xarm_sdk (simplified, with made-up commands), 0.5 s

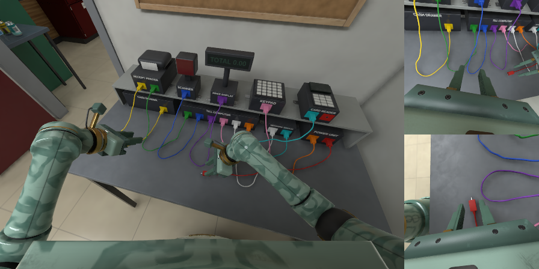R 380 -24 57, 4 50 -87, 100 -8 1, 34. L 430 232 198, 59 -37 -72, -53 -85 0, 33. Base. Head 0 53. Camera 120 0 628, 60 0 -80, 0 -100 0
right.set_servo_cartesian([380.4, -24.2, 57.5, 179.5, -29.8, 85.8])
right.set_gripper_position(262)
left.set_servo_cartesian([429.9, 232.1, 197.9, -179.9, -43.9, -32.3])
left.set_gripper_position(256)
base.move(0.0, 0.0, 0.0)
head.move(0.0, 53.1)

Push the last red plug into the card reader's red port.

right.set_servo_cartesian([379.6, -20.1, 25.5, 179.5, -29.8, 85.3])
left.set_servo_cartesian([429.9, 231.9, 197.8, -179.9, -43.9, -32.3])
base.move(0.1, 0.0, 0.0)
